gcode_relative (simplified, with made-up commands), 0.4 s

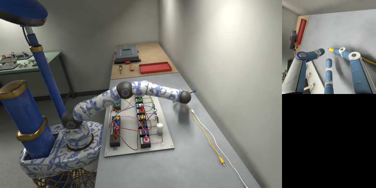R 728 207 53, 17 82 -55, -11 -54 -83, 28, tips 0 -22 146, 19 11 147, -19 11 146. Base. Camera 413 -753 702, 4 85 -52, 99 -9 -7

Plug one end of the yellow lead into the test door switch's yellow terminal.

G91 G1 X5.1 Y28.9 Z-14.2 A0.0 B0.1 C0.8 S28.1
